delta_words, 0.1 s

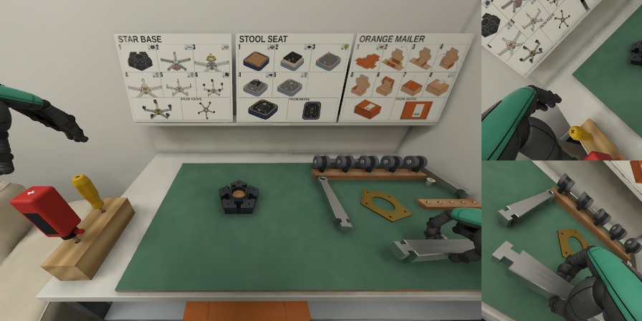R 450 352 192, -1 100 -1, -4 1 100, 24, tips 15 28 124, 24 67 126, 6 67 125, -10 41 58, -21 40 52. L -363 147 265, 1 100 0, -20 0 -98, 96, tips 15 12 123, 21 -106 124, 4 -106 125, -13 -107 122, -28 -104 102. Base. Head 0 20. Camera 432, 0 54 84, 100 0 0

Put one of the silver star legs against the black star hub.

R left 11 up 1 away 11 cw 1 close 15t502522493i498488496m500489495r500500499l500501499 L right 0 B500500500
